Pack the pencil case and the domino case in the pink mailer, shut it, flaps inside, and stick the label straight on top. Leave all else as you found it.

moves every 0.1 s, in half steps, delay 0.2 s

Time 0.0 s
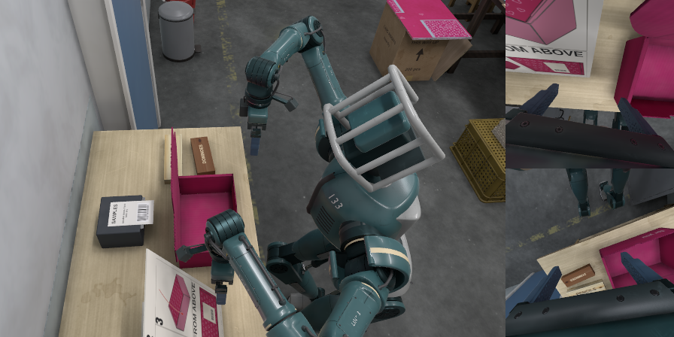C550 R514703448500600500497500400110e549662513 L497730357500600499502501600110e541685297

hold
R494500504500504500500
R484500511500510500493
R467502525500520500500
R452504536500528500492
R434504549500538500500
R420506559500548500491e492508504
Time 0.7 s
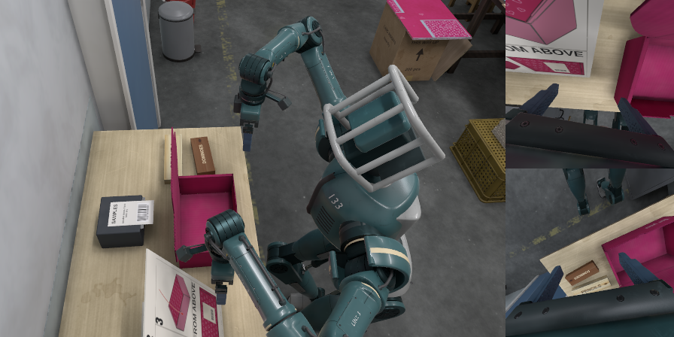C550 R509704451500600500486500401099e548663513 L497730357500600500502500600110e541685297

R409506564500554500500e490506498
R407506568500558502496e482508493
R401514562500558502500e471512485
R398524548500558502500e459512474
R395536530500558500500e446514460
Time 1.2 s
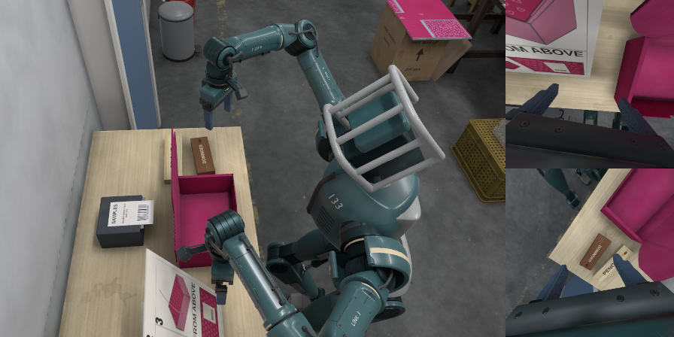C550 R486705468501600500442500418083e545665514 L497730357500600499502501600110e541685297

R393546516500556500500e436520447
R398554504500556502500
R406558494500554502500
R433556485502548502500
R463550474502542502500
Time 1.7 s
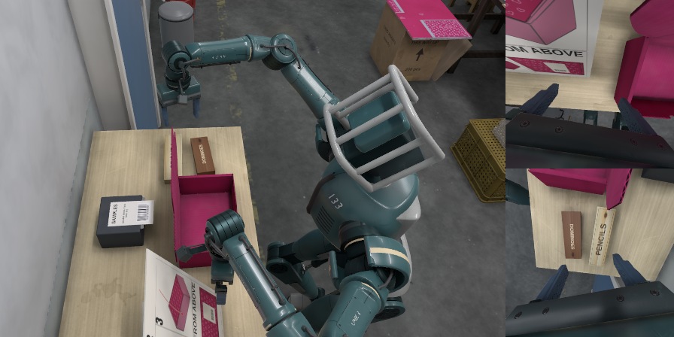C550 R459717474501600499409501459083e530671502 L497730357500600499502501600110e541685297

R485538473500532502500
R495528480500520502500e490516502
R498516488500510500500
hold
hold
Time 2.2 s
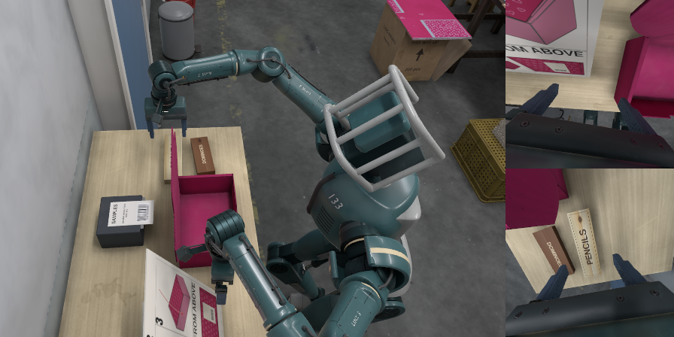C550 R452728469500600500401500487083e522677496 L497730357500600499502501600110e541685297

hold
R500502498
R500514498
R500528500
R502546500500502502500
R502558498
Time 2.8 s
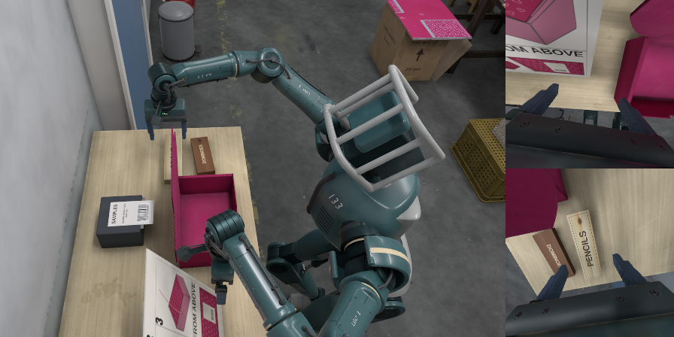C550 R452729468500600500401500488083e522678496 L497730357500600500502500600110e541685297

R500560498
R500556498
R500552500
R500550502
R500542500
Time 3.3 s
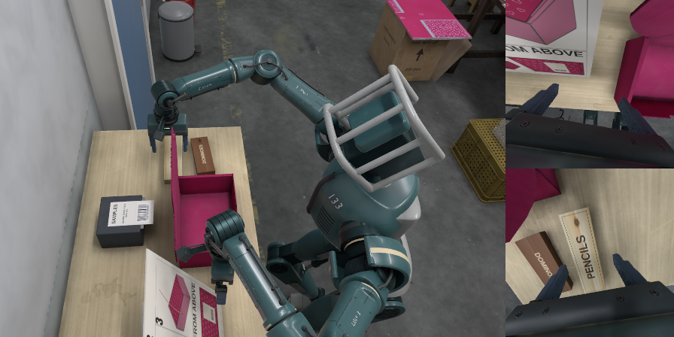C550 R452743468499600500401499489083e521683499 L497730357500600500502500600110e541685297

R498530500
R500516500
hold
hold
R500498500498500500460
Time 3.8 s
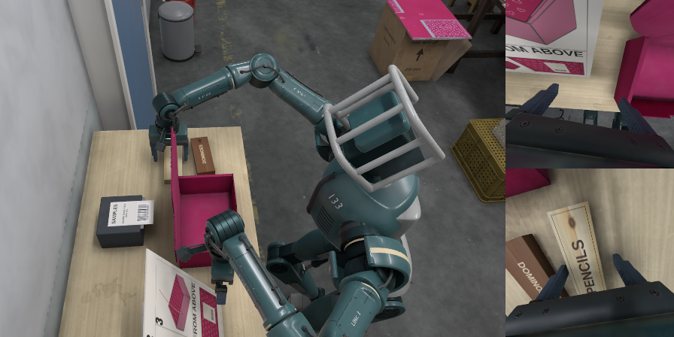C550 R452753468499600500401500489083e519687501 L497730357500600500502500600110e541685297

R500500500498500500460
R500500500500500500460
R500500500500500500460
R500500500500500500460
R500500500500500500460
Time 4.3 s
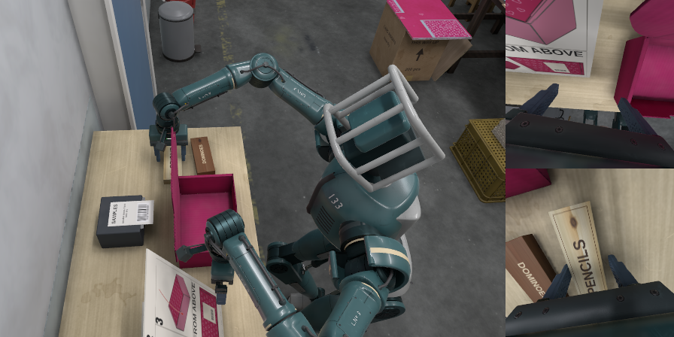C550 R452753468499600499401499489062e519687501 L497730357500600499502501600110e541685297

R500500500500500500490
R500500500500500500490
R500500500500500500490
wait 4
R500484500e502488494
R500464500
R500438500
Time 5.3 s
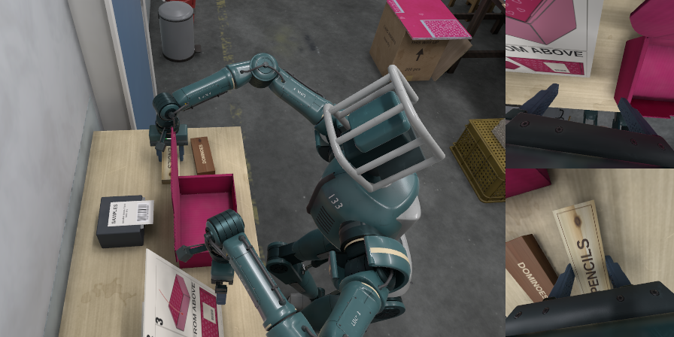C550 R452753468500600499401500489054e519687501 L497730357500600499502501600110e541685297

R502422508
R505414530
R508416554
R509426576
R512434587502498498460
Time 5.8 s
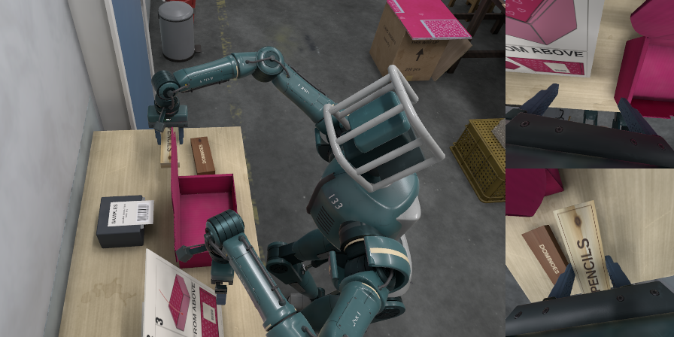C550 R453734472499600499401499489052e522680501 L497730356500600500502500600110e541685297

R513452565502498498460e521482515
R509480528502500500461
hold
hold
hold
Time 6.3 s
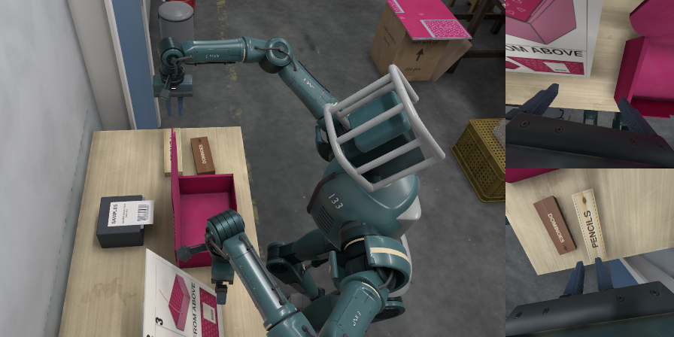C550 R455722487500600500401500488016e528676506 L497730357500600500502500600110e541685297

hold
R498510494500500500540
R494518488500500500540
R493524484500498500540
R493526482500498500540
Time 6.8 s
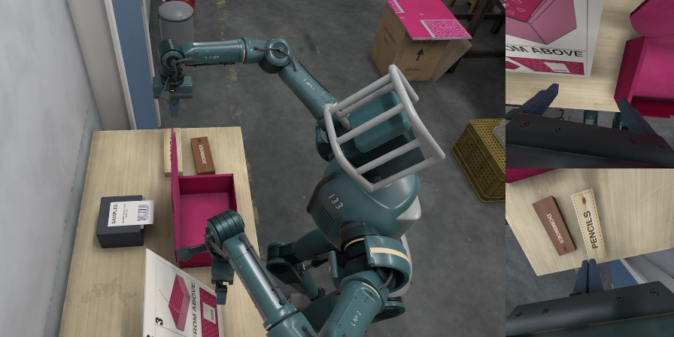C550 R455723486500600500401500488006e528676506 L497730357500600499502500600110e541685297

R495526482500500500540
R495524482500500500540
R493526482498498500540
R493526484498498500536
R495526484
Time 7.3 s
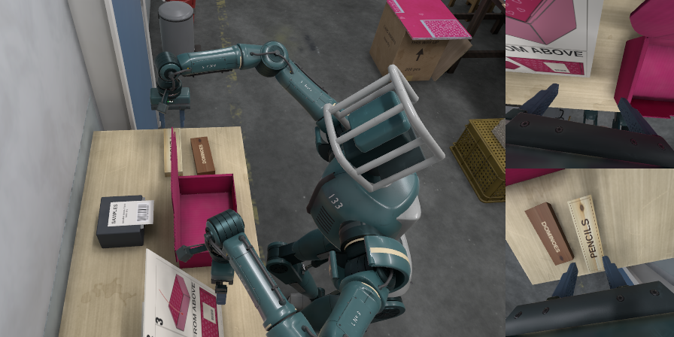C550 R453730482500600500401500487051e525678504 L497730357500600499502501600110e541685297

R495526484
R495528486
R494528488500498500500
R494534488
R496540490
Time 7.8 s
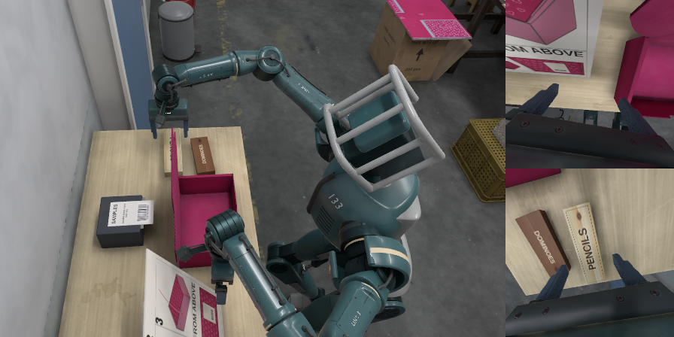C550 R452737477500600500401500486082e523681503 L497730357500600499502501600110e541685297

R498548494
R498552498e492528510
R498548500e492528510
R500536500
R502518500
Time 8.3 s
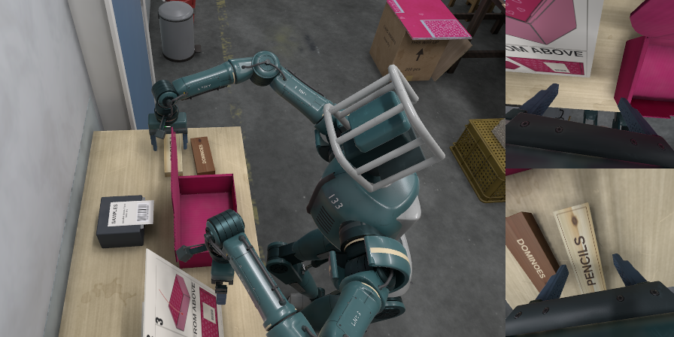C550 R451750476500600500401500486082e521686503 L497730357500600499502501600110e541685297

hold
hold
R500500500500500500460
R500500500500500500460
R500500500500500500460
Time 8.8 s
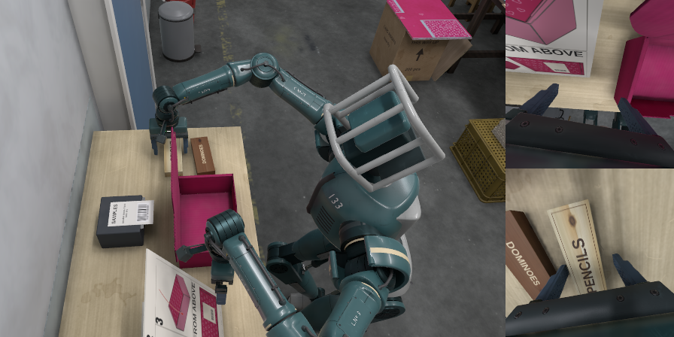C550 R451753475500600500401500486082e520689505 L497730357500600500502500600110e541685297

R500500500500500500460
R498498500500500500460
R500498500500500500490
R500500500500500500490
R500500500500500500490
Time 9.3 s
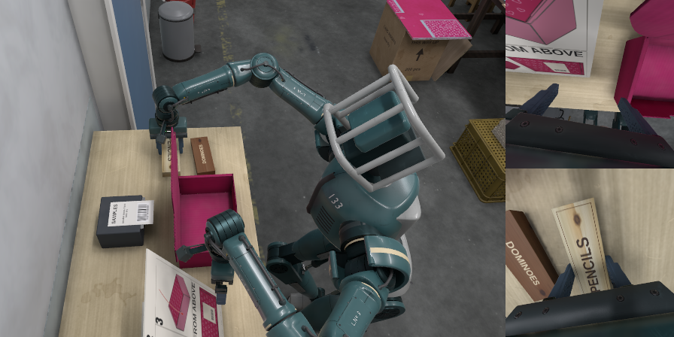C550 R451753476500600500401500486054e520689504 L497730357500600499502501600110e541685297

hold
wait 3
R502482506
R506462512
R519438517
R539426522500502500500
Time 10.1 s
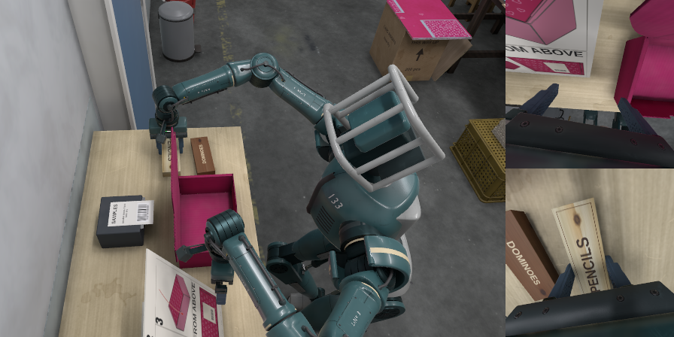C550 R451752476500600500401500486054e520688505 L497730357500600499502501600110e541685297

R569426523
R593436516500502498500e570458555
R596444490500502498500
R588452458502502498500
R559470420502502498500
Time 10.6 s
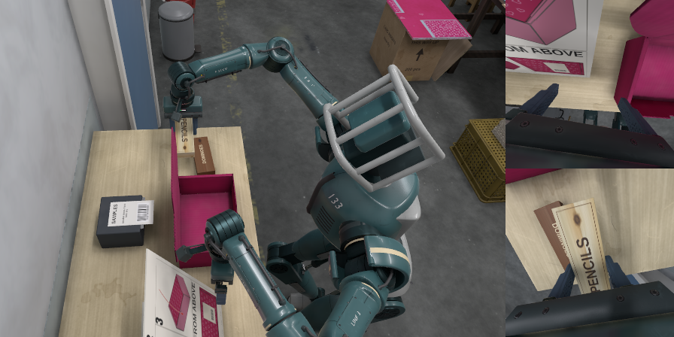C550 R465734481499600500401499487054e533679515 L497730357500600500502500600110e541685297

R532486391
R519496377e469472437
R515498375e469472429
R515496377e469476425
R515496377e469482421
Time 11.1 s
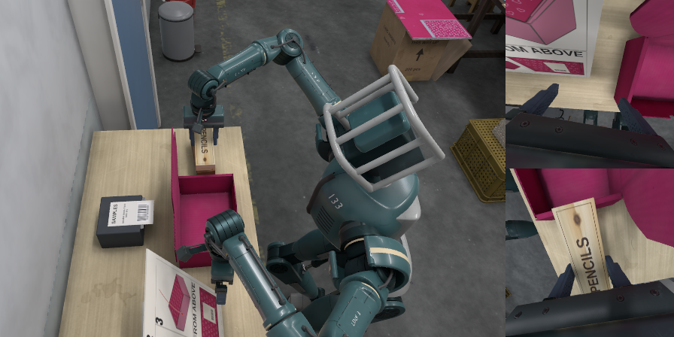C550 R479727459500600501401500488054e534671510 L497730357500600499502501600110e541685297

R515496377e471486415
R515496377e476490409
R513496384498500500500e480494411
R510496398e485498419
R509498426
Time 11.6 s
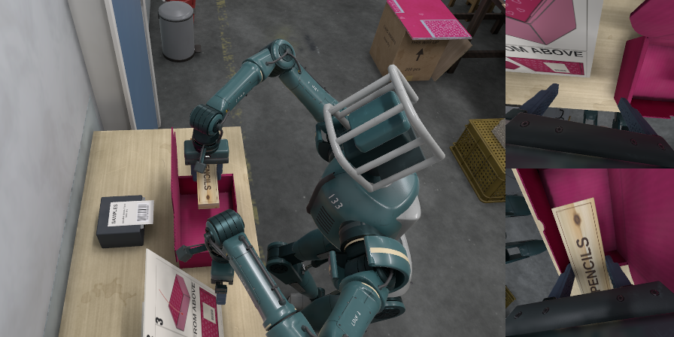C550 R483726425500600501401500488054e527666486 L497730357500600499502501600110e541685297

R506500452
R503498478
hold
hold
hold
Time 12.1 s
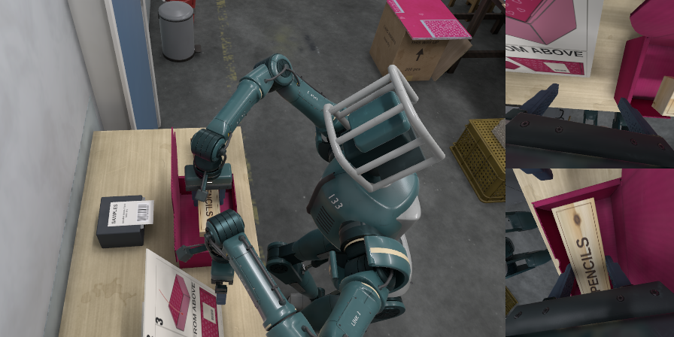C550 R485725408500600500401500488054e524667472 L497730357500600499502501600110e541685297

R500516500
R500534500
R500554502
R498568502
R500574500
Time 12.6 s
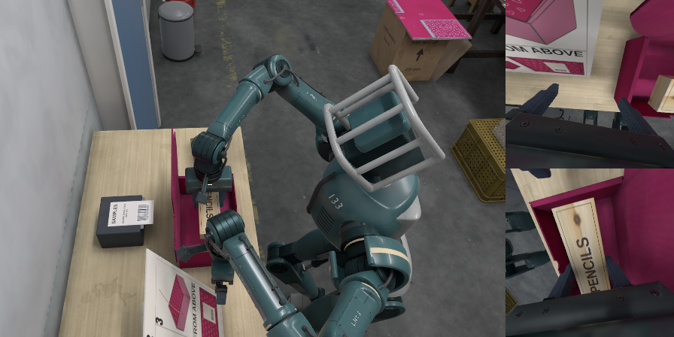C550 R486729408500600500401500488054e523668472 L497730357500600500502500600110e541685297

R500570500e486520497
R500556500e490514496
R500542500
R500532500
R500526500
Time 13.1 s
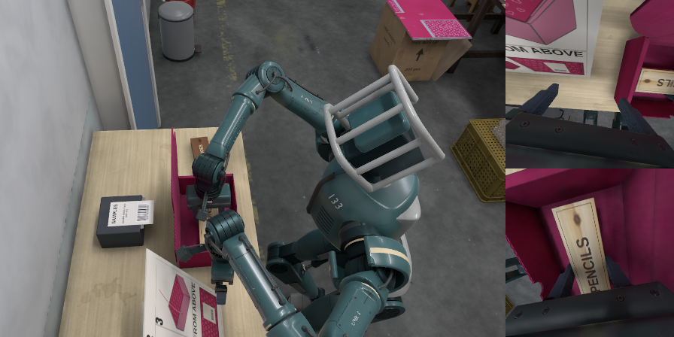C550 R485746408500600500401500488054e519673472 L497730357500600500502500600110e541685297

R500516500
R502506500500500500518
hold
hold
hold
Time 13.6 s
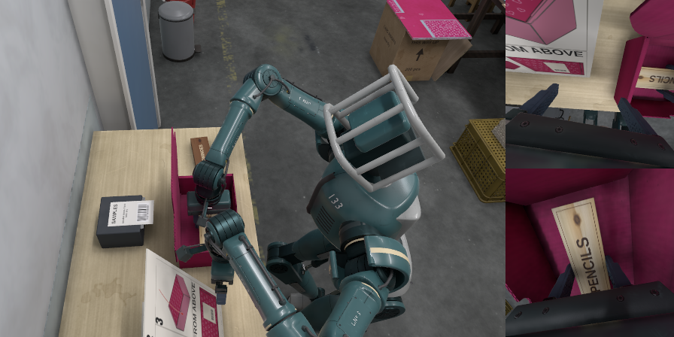C550 R486752408500600500401500488055e518675472 L497730357500600500502500600110e541685297

hold
hold
R498482500
R498462500
R500436500
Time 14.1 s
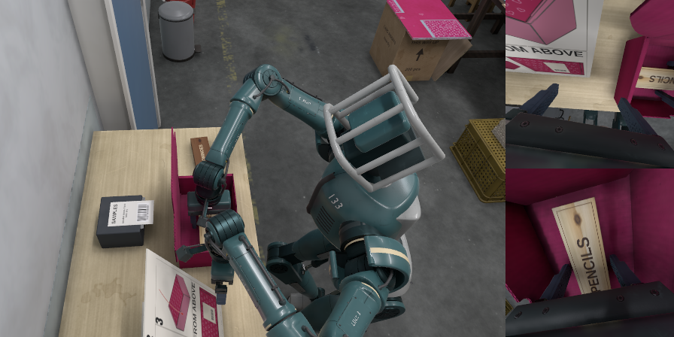C550 R486752408500600500401500488072e518675472 L497730357500600499502501600110e541685297

R500416500
R500404506500498498500e524466503
R501408518500498498504
R502434552500498500500
R502464590502498500504
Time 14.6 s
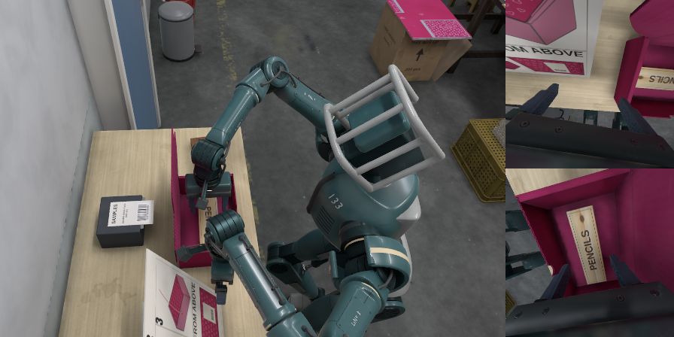C550 R485731409500600500401500488074e522669473 L497730357500600500502500600110e541685297

R503488612502496500500
R503500616500496500500e530502595
R495504616500492500500e532508591
R485504617500490500500e529518583
R475506615500490500500e523526573
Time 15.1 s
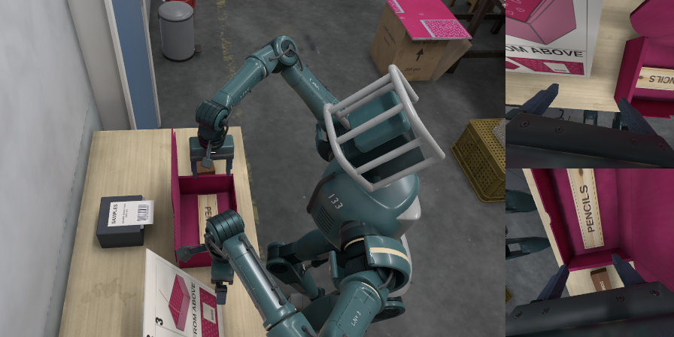C550 R486725434500600500401500484080e529666493 L497730357500600500502500600110e541685297

R469508613502492500503e520528561
R468510603502494500500e516526549
R470510591e512522539
R477506565e509516526
R486504541e505510514
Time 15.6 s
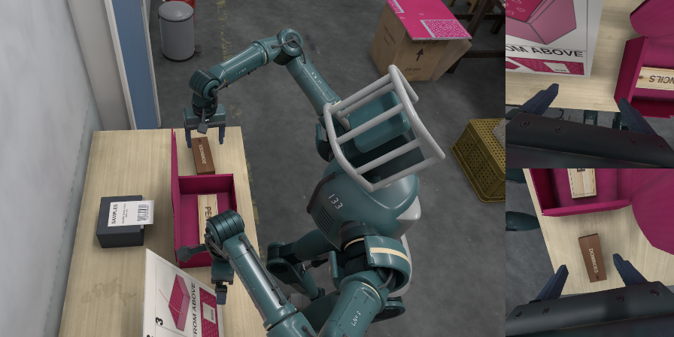C550 R479727464500600500403500477083e535673512 L497730357500600500502500600110e541685297

R493502520
hold
hold
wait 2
R500514500
R500530498
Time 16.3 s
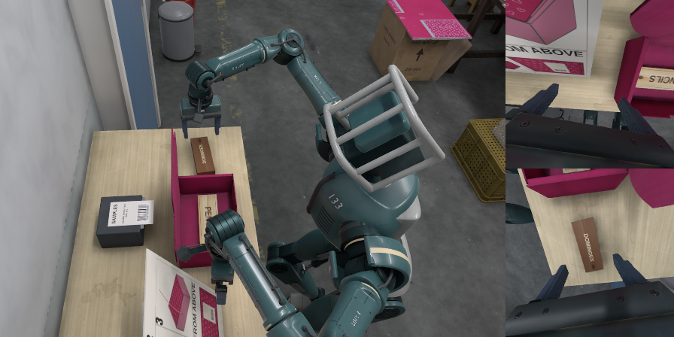C550 R476728472500600500403500477083e537675516 L497730357500600500502500600110e541685297

R500548498
R500558498
R500560500
R500556500
R500554500e494514504
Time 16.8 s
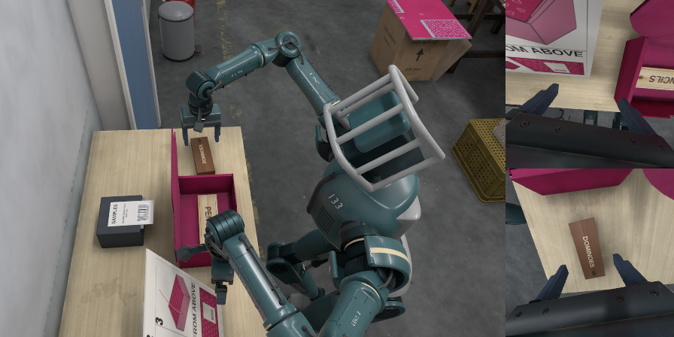C550 R476737472500600500403500477083e536679518 L497730357500600500502500600110e541685297

R500550500e494514504
R500542500e494514504
R500530500e496508502
R500516498
hold
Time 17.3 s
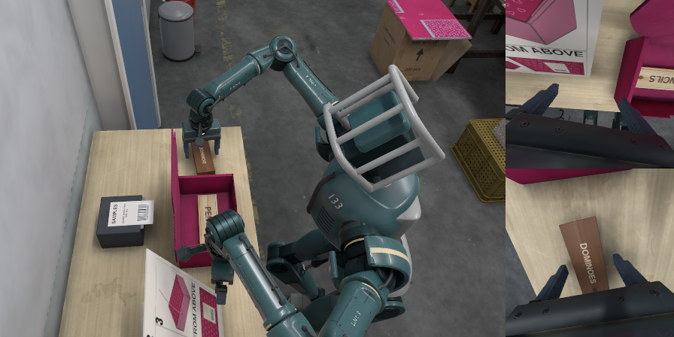C550 R476751472500600500403500477083e533683519 L497730357500600500502500600110e541685297

R500500500
R500500502498500500460
R500500500498500500460
R500500500500500500460
R500498500500500500460
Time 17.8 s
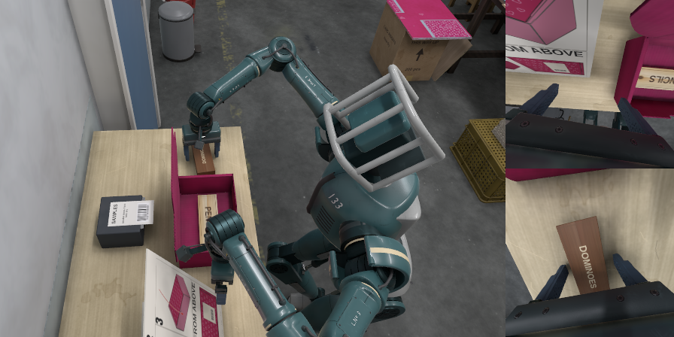C550 R476753472500600500403500477081e533684519 L497730357500600500502500600110e541685297

R500498500500500500460
R500500500500500500460
R500500500500500500490
R500500500500500500490
R500500500500500500490
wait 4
R500484500
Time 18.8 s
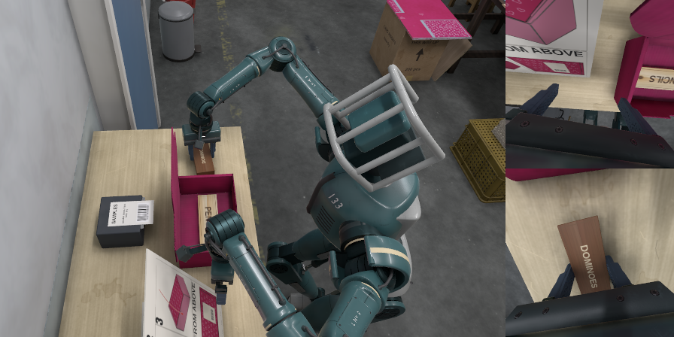C550 R476753472500600500403500477055e533684519 L497730357500600499502500600110e541685297

R500464500
R502440498
R504424492
R509416478500502500500e509462480
R516416461500504500500
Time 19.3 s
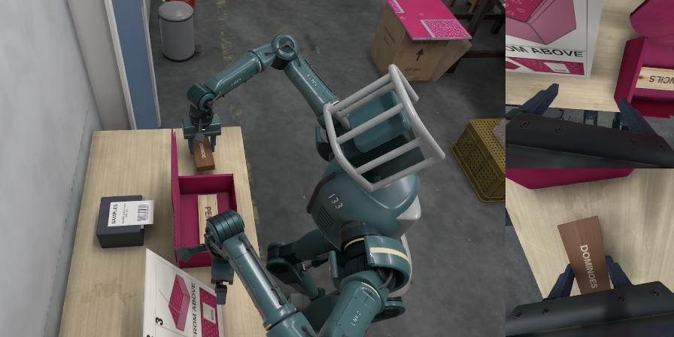C550 R477744471500600500403500477055e534682519 L497730357500600499502501600110e541685297

R521424437502506500500
R525438417502508500500
R524462401500506500500
R520480393498504500500e479470433
R517492389e477474425
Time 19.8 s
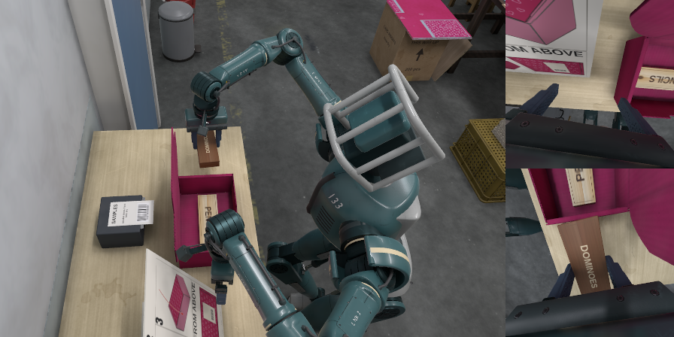C550 R482724456500600501402500482055e535671510 L497730357500600499502501600110e541685297

R515494387500502500500e475480419
R515498389500504500500e475486417
R512500390e477492415
R506508400498504500500e479500419
R500516414498504500500e481506427
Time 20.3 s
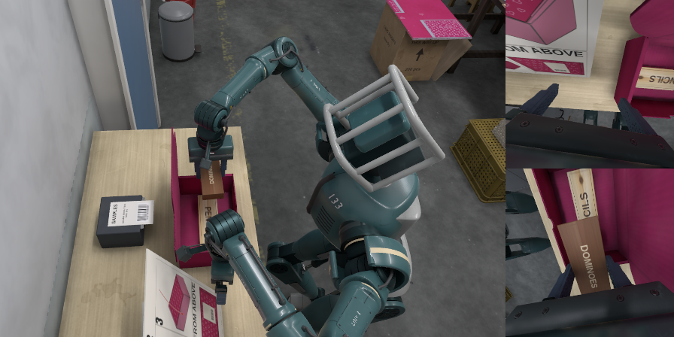C550 R486722425500600501401500485055e529665490 L497730357500600499502501600110e541685297

R496516440500504500500
R496510462
R497504482
hold
R500500500
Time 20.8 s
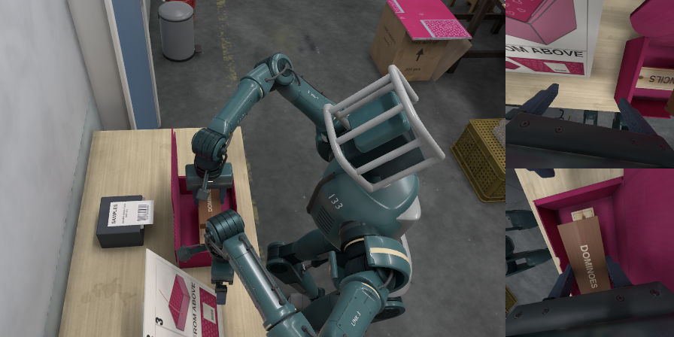C550 R486725408500600501401500488055e525666472 L497730357500600499502501600110e541685297

hold
R500502500
R500516500
R500536500498502500500
R500558502
R498570502
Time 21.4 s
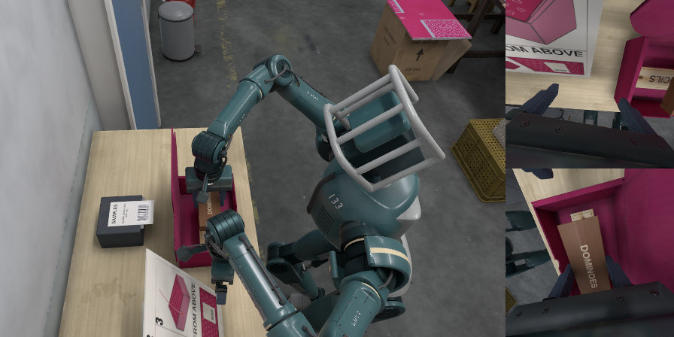C550 R486727407500600500401500488055e524667472 L497730357500600500502500600110e541685297

R498562500
R500548500
R500538500e494508498
R500530500
R500516500
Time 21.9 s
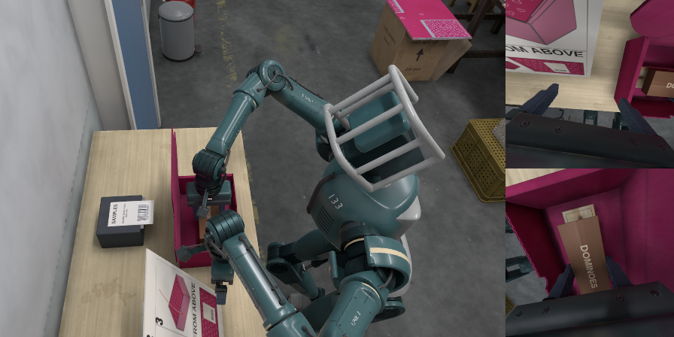C550 R486743408500600500401500488055e520672473 L497730357500600500502500600110e541685297

R500506500500500500517
hold
hold
hold
hold
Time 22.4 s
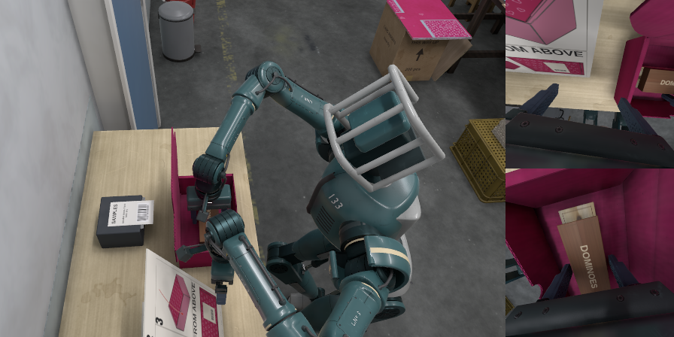C550 R486746408500600500401500488072e520673472 L497730357500600499502500600110e541685297

hold
R500496500 L500496500
R500486500e500484500 L500486500e500486500
R500470500e500468500 L500470500e500468500
R500456500e500456500 L500456500e500458500
R500448500e502454500 L500448500e500454502
R500450500e502454500 L500450500e500454502
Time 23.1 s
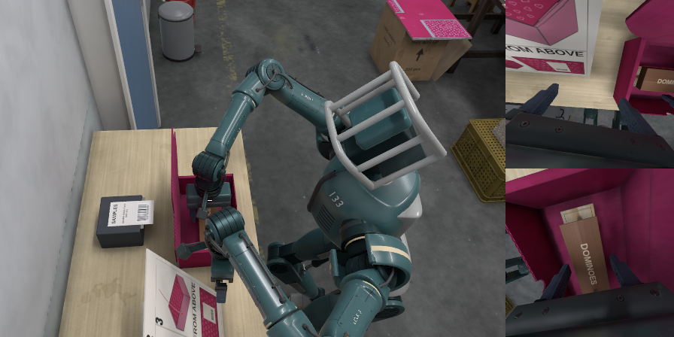C550 R486743408500600500401500488072e520670473 L497726357500600499502501600110e541682297

R500454500e500456500 L500454500e500456500
R500456500e500456500 L500456500e500456500
R500458500e500458500 L500458500e500458500
R500458500e500460500 L500458500e500458500
R500460500e500460500 L500460500e500460500
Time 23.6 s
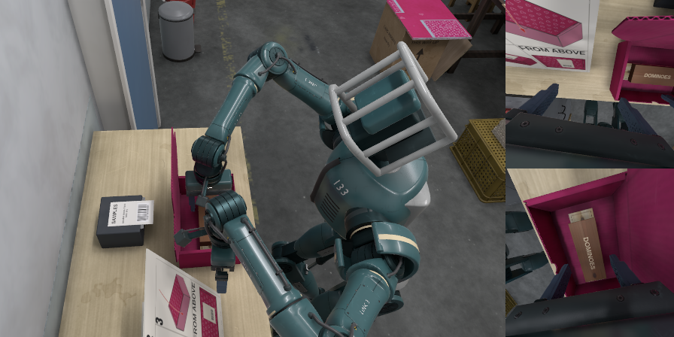C550 R486729408500600500401500488072e520657473 L497713357500600500502500600110e541670297

R500464500e500460500 L500464500e500462500
R500476500e498466500 L500476500e500466498
hold
hold
hold
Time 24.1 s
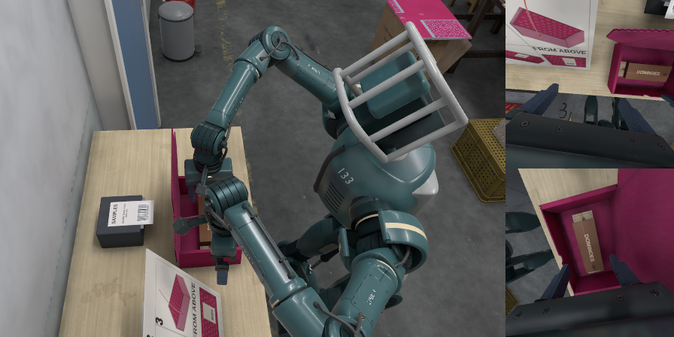C550 R486720408500600500401500488072e520647472 L497703357500600499502501600110e541659297

hold
hold
B499499501
B490496508
B476491518
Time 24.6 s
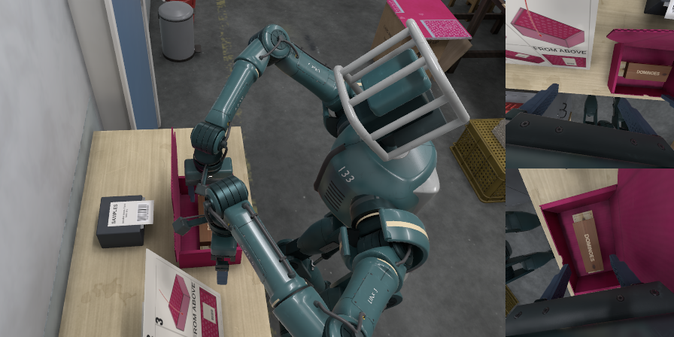C550 R486720408500600500401500488072e520646472 L497703357500600500502500600110e541659297

B462485528
B455481534
B455481535
B462484529
B475490519
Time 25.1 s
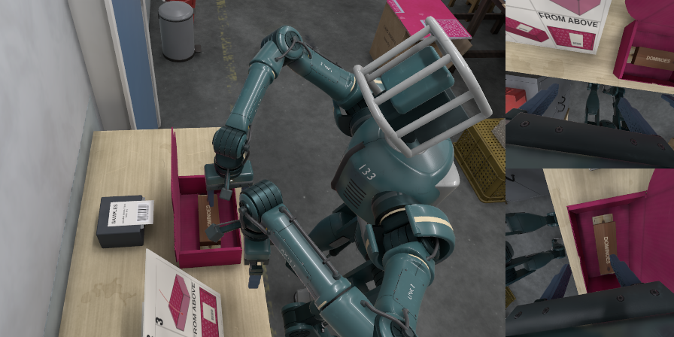C550 R501720405500600500402500481072e529646472 L516703355500600500495500600110e564659299

hold
R494502499
hold
hold
hold
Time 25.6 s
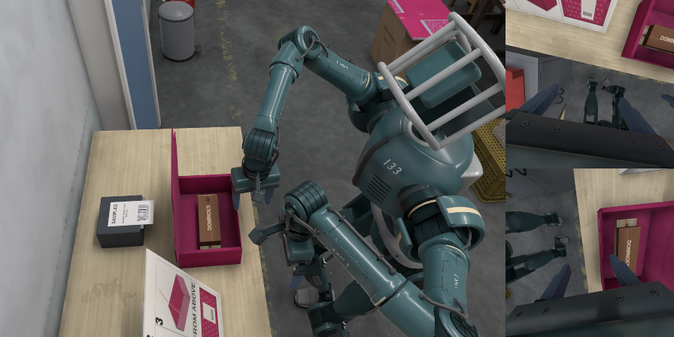C550 R513720404500600500403500475072e538646473 L531703355500600500488500599110e583659301

hold
hold
R490492510498502500497
R479482525498504500489
R464470542496506499500
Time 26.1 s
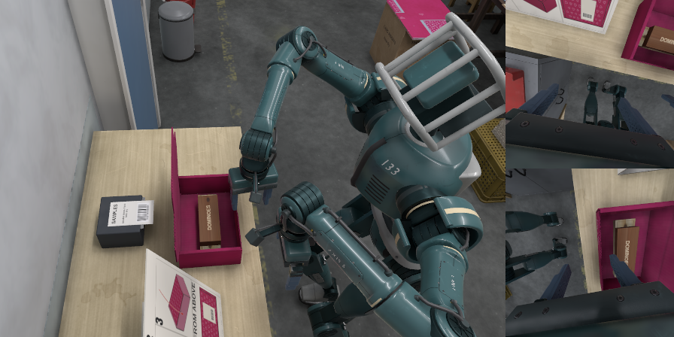C550 R512720404500600500403500475072e537646473 L530703355500600500489500599110e582659301

R451460556494508499490
R441452569492510501500
R436448576490510500492
R433446578492510499500
R434446576492510499500e507500538
